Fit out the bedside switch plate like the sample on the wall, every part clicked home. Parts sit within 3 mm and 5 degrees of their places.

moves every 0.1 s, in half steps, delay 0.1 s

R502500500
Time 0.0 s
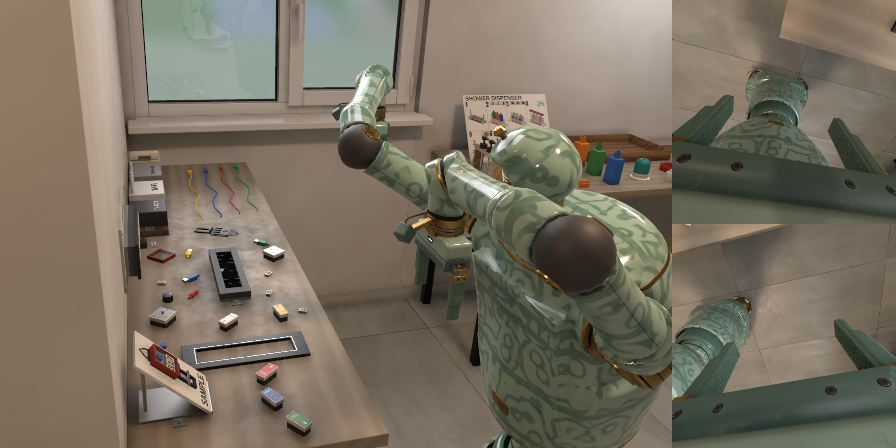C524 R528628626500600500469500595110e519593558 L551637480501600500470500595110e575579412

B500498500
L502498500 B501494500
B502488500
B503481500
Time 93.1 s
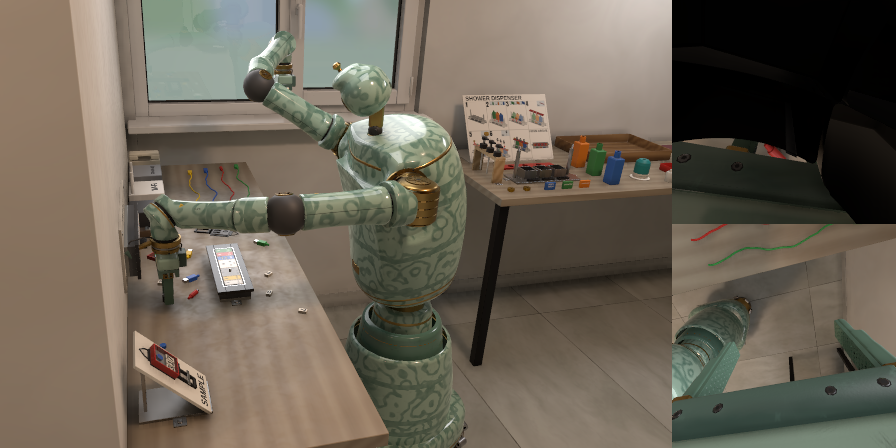C524 R463628768500600500471500596110e453593700 L412699574499600500467500595041e482632558

hold
hold
L500498500500500500492
hold
hold
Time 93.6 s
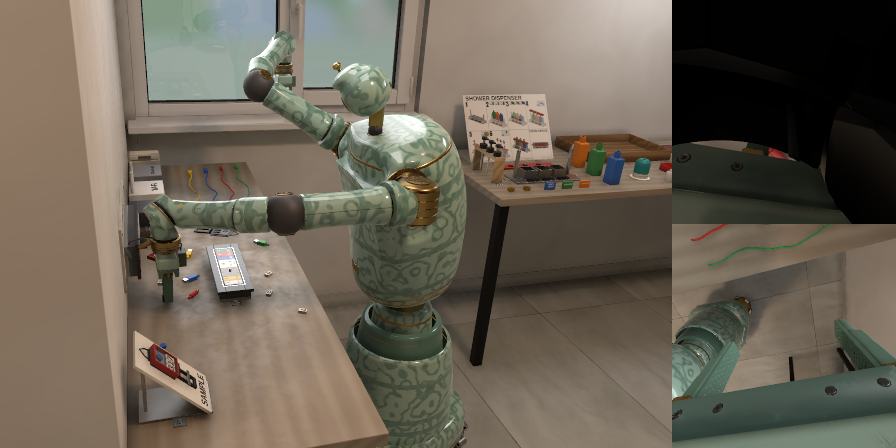C524 R463628768500600500471500596110e453593700 L412699574500600500467500595023e482632558

hold
L502486500500500500490
L504466500500502500500
L508438504500510500500
L516420507500524500500
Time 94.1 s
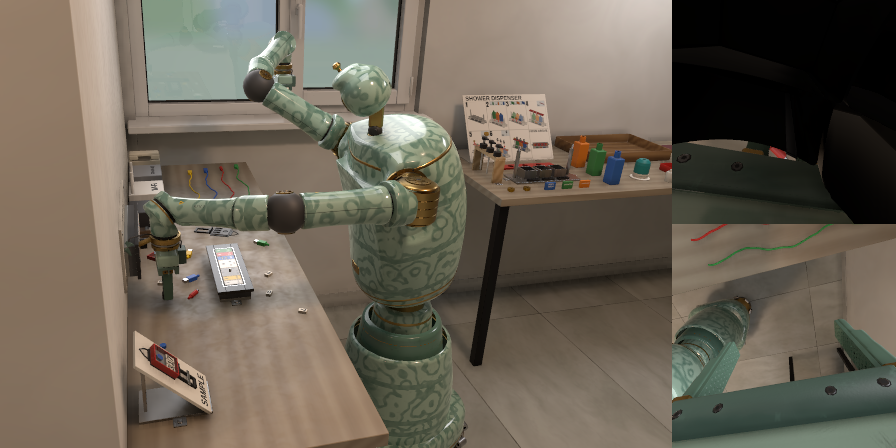C524 R463628768500600500471500596110e453593700 L412696574500600500468500595023e482630557

L533438518500552500500e516458467
L549468524498576498500
L555490527498588498500
L556496529500590498500
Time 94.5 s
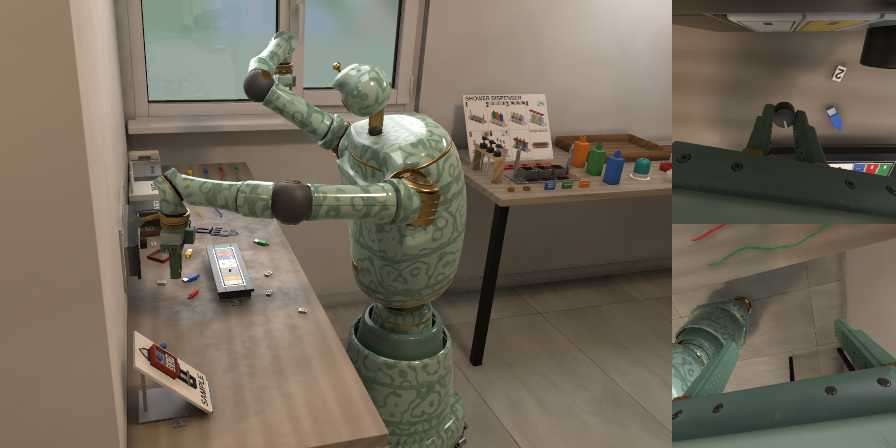C524 R463628768500600500471500596110e453593700 L420683579499600499511501599023e487622548

L558500529500590498500
L557500527500590498500
L555500527500590498500
L554502529500592500500
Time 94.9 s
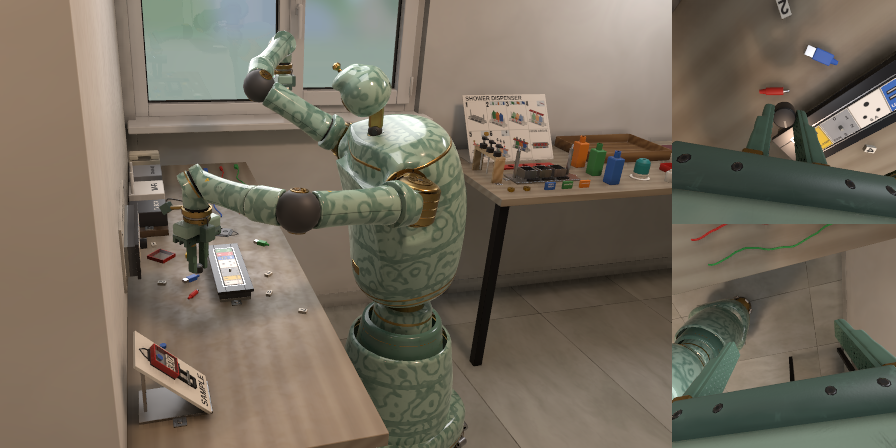C524 R463628768500600500471500596110e453593700 L430683584499600500564501576023e490624542

L549502528498590500500
L543500524498590498500
L533500522498590498500
L523500519500590500500
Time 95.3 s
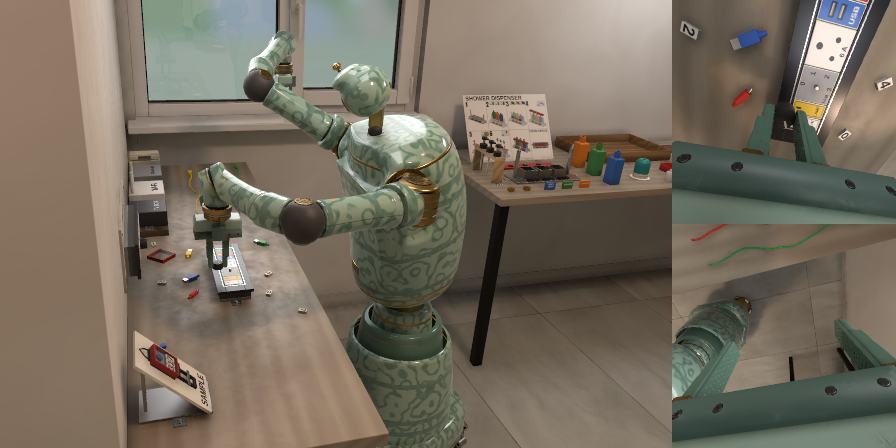C524 R463628768500600500471500596110e453593700 L441683590500600500599500510023e492630538

L515500517500590500500
L509500516500590500500
L507500514498588500500
L505498514498588500500
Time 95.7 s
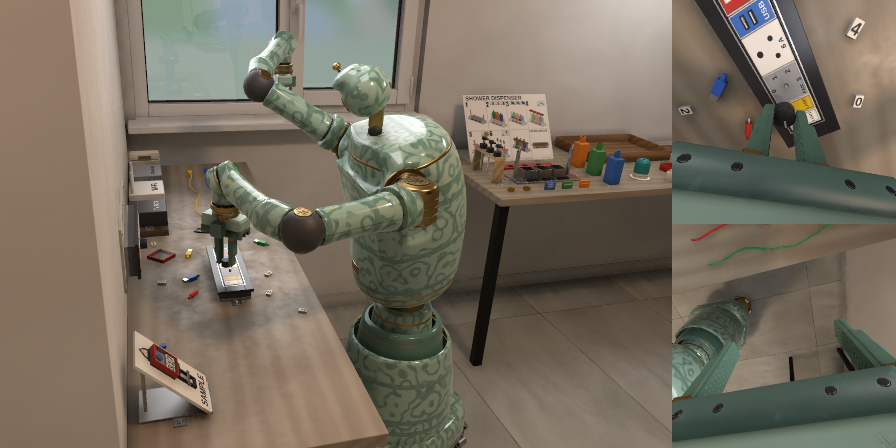C524 R463628768500600500471500596110e453593700 L444683594500600500584500446023e491635539

L505500514498590500500
L505500514500590500500
L505500512500582500500
L505500512500574500500
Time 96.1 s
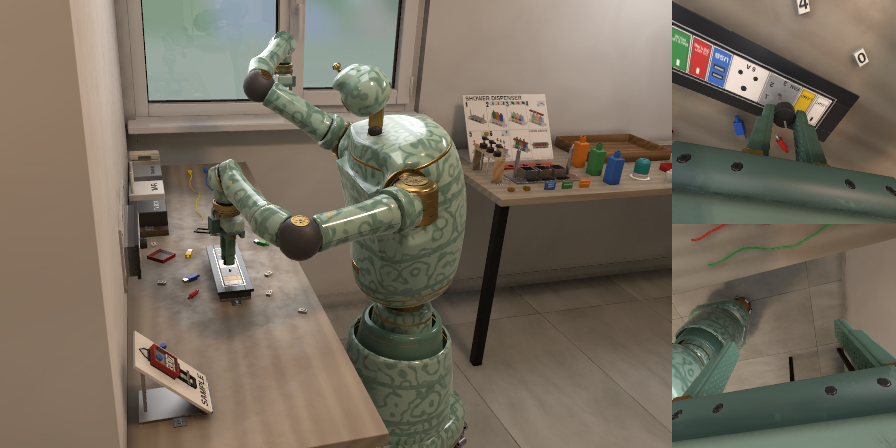C524 R463628768500600500471500596110e453593700 L445683597500600500533500406023e490640542

L504504510498562500500
L504512508498546500500
L502516504500528500500
L502516502
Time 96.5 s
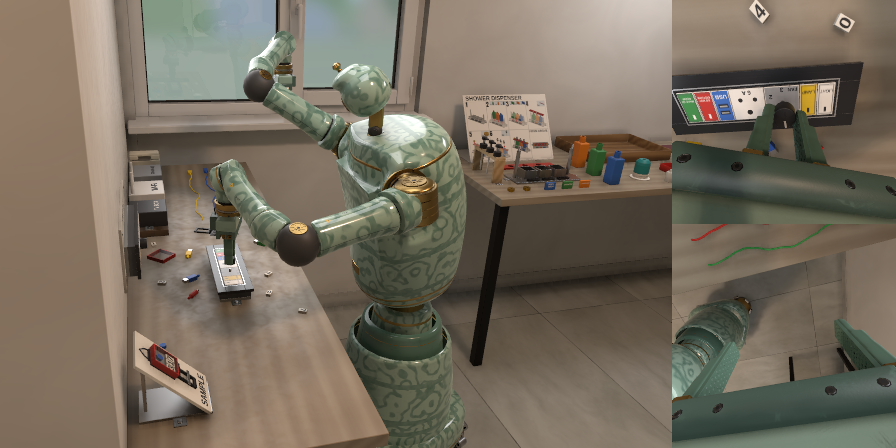C524 R463628768500600500471500596110e453593700 L445684598500600499495499400023e490644543

L502510500500504500500
hold
hold
L500502502500498500500
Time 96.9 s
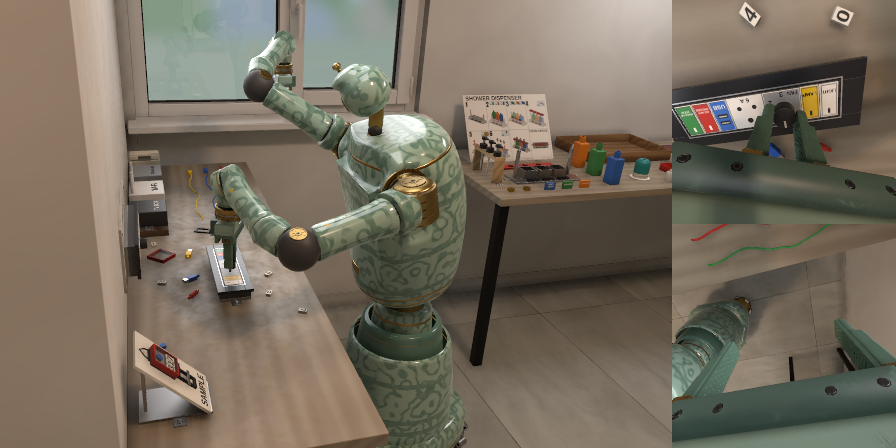C524 R463628768500600500471500596110e453593700 L446687599500600500489500401023e490646543

L498504502
L500506500
L500506500
L502508500
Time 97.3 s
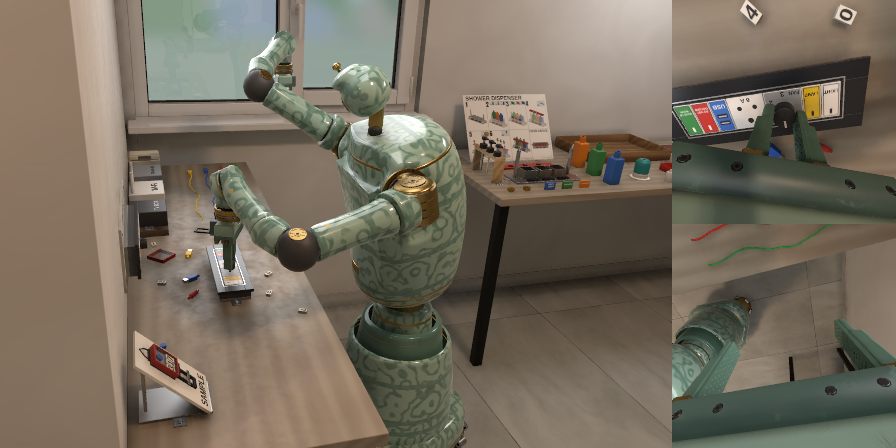C524 R463628768500600500471500596110e453593700 L445688599500600500490500401023e490647544

L502510500
hold
hold
hold
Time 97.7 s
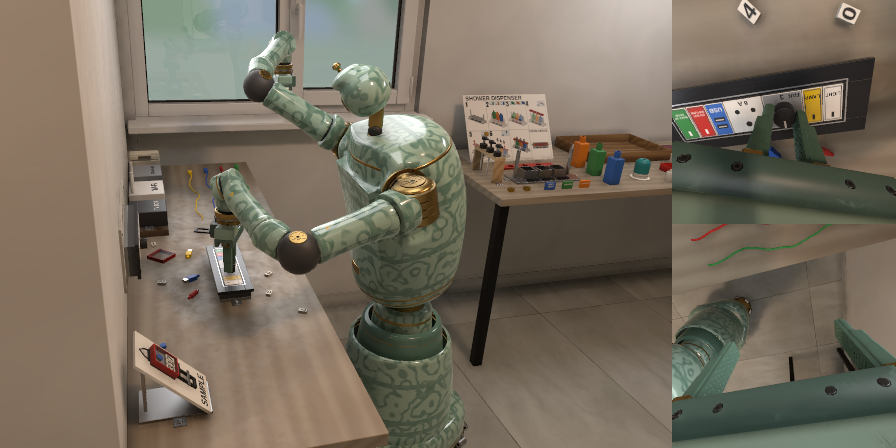C524 R463628768500600500471500596110e453593700 L445690599500600500490500401023e490648544

hold
L500508500
L500516500
L500522500
L500526500
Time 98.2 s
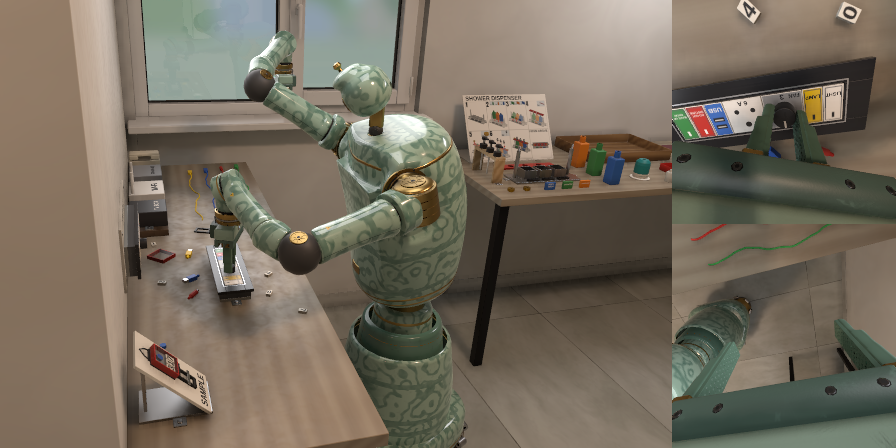C524 R463628768500600500471500596110e453593700 L445690599499600500490500401023e490649544

hold
hold
L500514500
L500504500
L500500500
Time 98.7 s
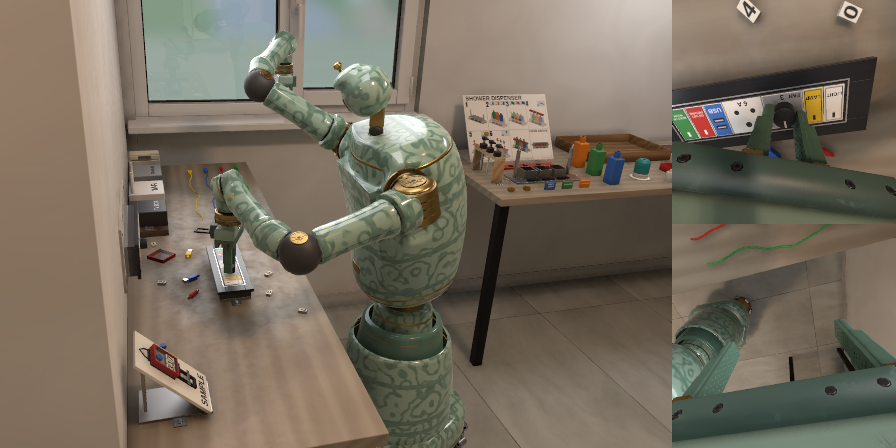C524 R463628768500600500471500596110e453593700 L445690599500600500490500401023e490649544

L500496500
hold
hold
L500494500500500502518
hold
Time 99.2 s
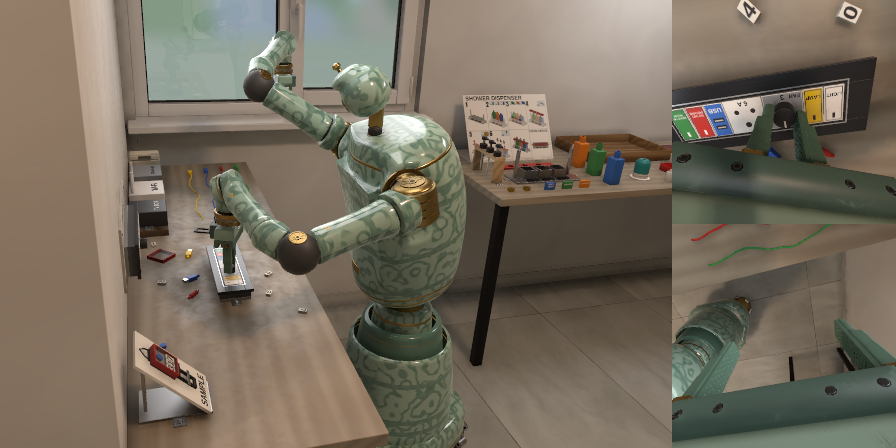C524 R463628768500600500471500596110e453593700 L445690599500600500490500401023e490649544

hold
hold
hold
hold
L502486500
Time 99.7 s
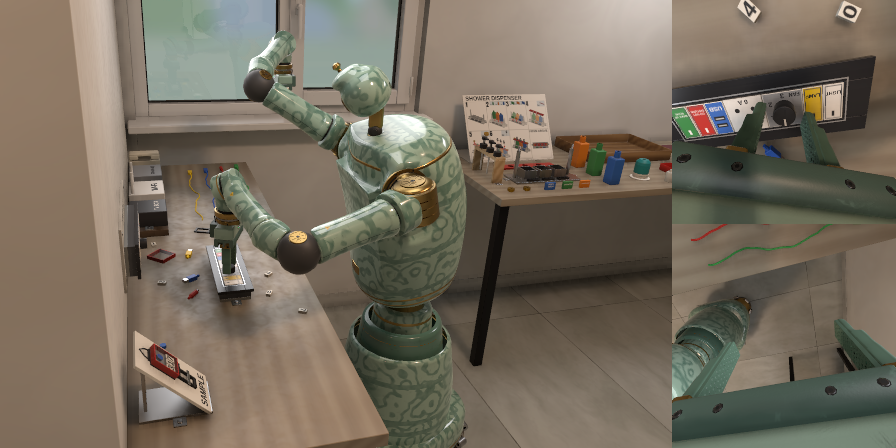C524 R463628768500600500471500596110e453593700 L445690599499600500490500401041e490648544

L504468502
L512440503e494460496
L524418507
L545418514
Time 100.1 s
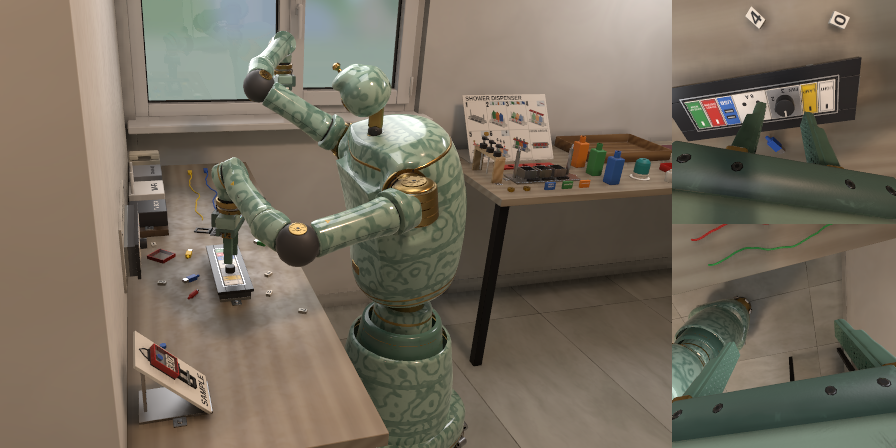C524 R463628768500600500471500596110e453593700 L447680599499600500490500401041e489643543

L561430517
L561446517
L551460513
L537476510
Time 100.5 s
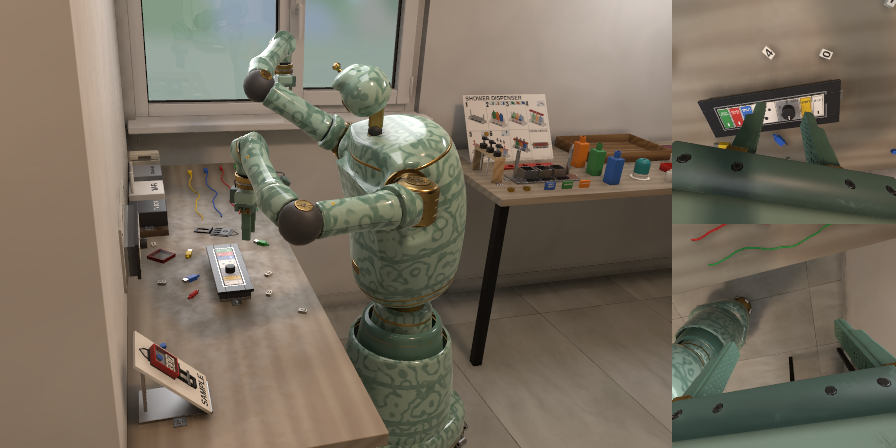C524 R463628768500600500471500596110e453593700 L458667603499600500490499401041e490629540

L522486507
L512494503
hold
hold
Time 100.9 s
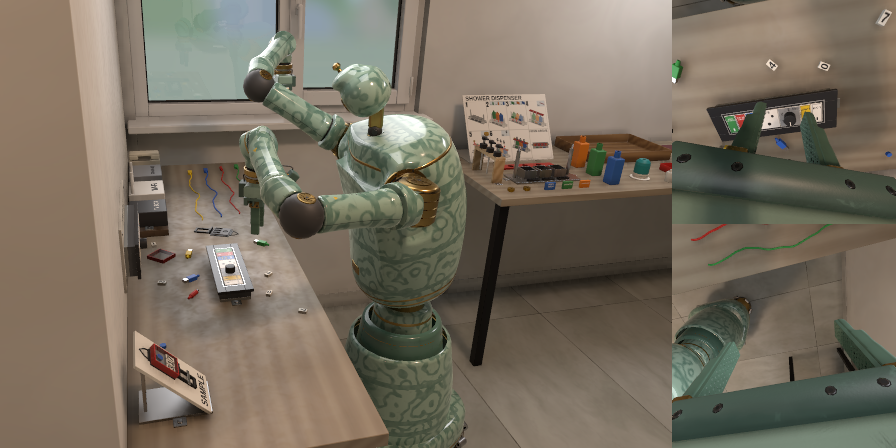C524 R463628768500600500471500596110e453593700 L462664604499600500490500401041e491625540

hold
hold
hold
hold
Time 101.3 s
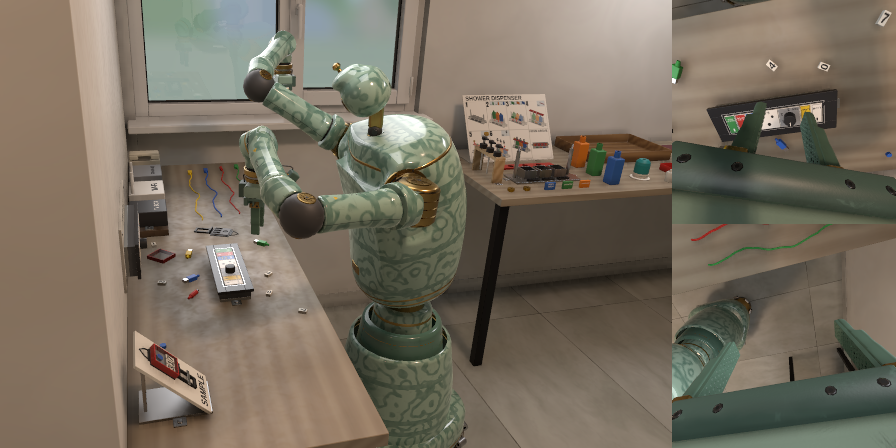C524 R463628768500600500471500596110e453593700 L462664604499600500490500401041e491625540

hold
hold
hold
hold
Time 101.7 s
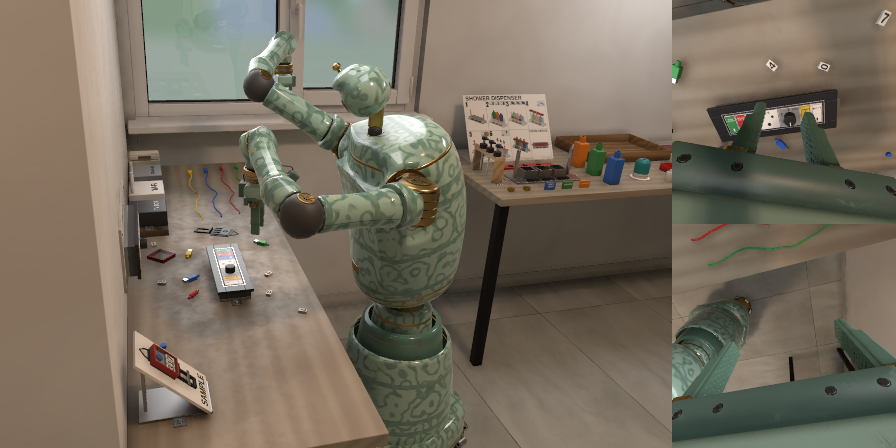C524 R463628768500600500471500596110e453593700 L462664604499600500490500401041e491625540

done
